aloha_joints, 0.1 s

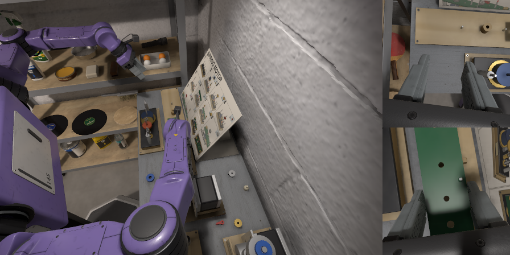R joints 101 26 62 95 95 41 -23, 532 18 66, 16 50 -85, 95 -31 -1, 56. L joints 123 84 61 115 72 73 -15, 523 344 188, 45 -22 -87, -43 -90 0, 44. Torso joints 780. Base. Camera 374 -417 721, 29 54 -79, 87 -49 -2
[2.144, 1.464, 1.067, 2.003, 1.254, 1.275, -0.268, 0.47, 1.763, 0.454, 1.081, 1.651, 1.662, 0.721, -0.394, 0.59, 0.780, 0.000, 0.000, 0.000]

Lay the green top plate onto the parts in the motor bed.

[2.145, 1.466, 1.067, 2.003, 1.254, 1.277, -0.271, 0.47, 1.850, 0.353, 1.112, 1.647, 1.688, 0.766, -0.305, 0.50, 0.780, 0.000, 0.000, 0.000]
